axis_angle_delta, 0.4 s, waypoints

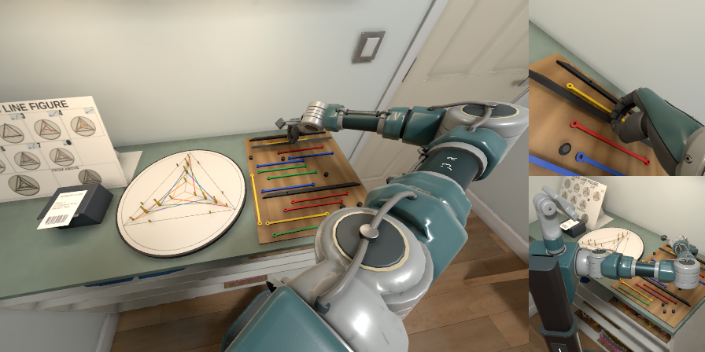R 431 -551 42, 6 -5 -100, 81 -58 7, 0, tips 15 43 121, 23 57 124, 7 59 125, -9 40 58, -20 38 54. Base. Head -45 51. Camera 105 -60 527, 44 -44 -78, -71 -71 0

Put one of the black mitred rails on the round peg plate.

position: 0.0 0.0 1.8; rotation: 0.71 0.27 0.65 0.1; thumb: 0.2 1.6 -0.8; index: -0.2 -1.1 -0.5; middle: -0.1 -1.2 -0.7; ring: 0.0 0.0 0.0; little: 0.1 0.0 0.0
base: 0.0 0.0 0.0
head: 0.1 0.0
